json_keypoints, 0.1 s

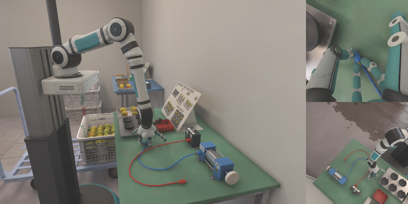R 491 -54 837, 5 42 -91, -31 -86 -42, 19, tips 0 -18 145, 99 -32 140, 10 13 143, -11 14 144, -102 -33 138. Base. Camera 473 -1021 1401, 5 95 -31, 100 -5 0
{"arm": {"points": [485.5, -104.6, 945.8, 497.1, -37.2, 845.3, 485.2, -70.6, 829.1], "thumb": [0.0, -18.4, 144.5], "index": [99.0, -32.5, 140.2], "middle": [10.2, 13.1, 143.5], "ring": [-10.9, 13.6, 143.7], "little": [-102.0, -33.0, 138.1]}, "base": [0.0, 0.0, 0.000]}

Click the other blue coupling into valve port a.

{"arm": {"points": [485.8, -103.7, 946.1, 495.0, -43.1, 842.2, 487.7, -63.3, 832.4], "thumb": [0.0, -4.4, 136.6], "index": [95.6, -31.0, 141.8], "middle": [3.3, 5.1, 138.5], "ring": [-4.0, 5.7, 138.7], "little": [-96.0, -31.0, 142.1]}}
